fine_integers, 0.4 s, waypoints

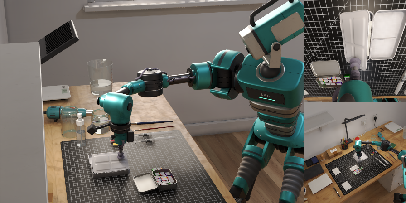R 602 -310 55, 1 -1 -100, -56 -83 0, 40. Camera 1736 526 823, -78 -49 -38, -53 85 0
60174,-31017,5499,29984,-9100,268,4000

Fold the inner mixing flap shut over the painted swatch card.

55654,-35245,3318,30040,-9130,-86,4000
